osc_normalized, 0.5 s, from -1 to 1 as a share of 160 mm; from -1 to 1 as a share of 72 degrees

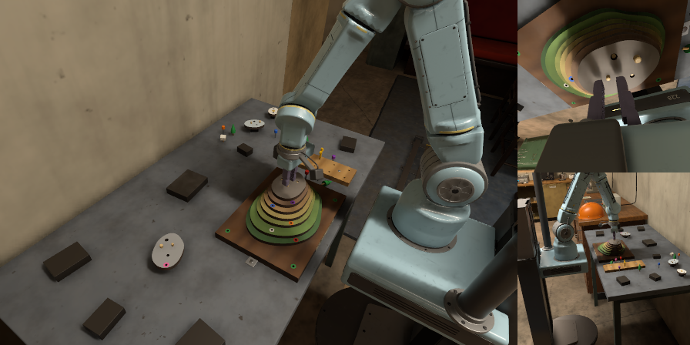R 398 103 917, 0 0 -100, -18 -98 0, 17. Base. Camera 165 674 1445, 37 -67 -64, -85 -52 5

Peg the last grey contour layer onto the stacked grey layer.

[0.239, 0.429, 0.038, 0.000, -0.001, 0.095, 0.53, 0.000, 0.000, 0.000]
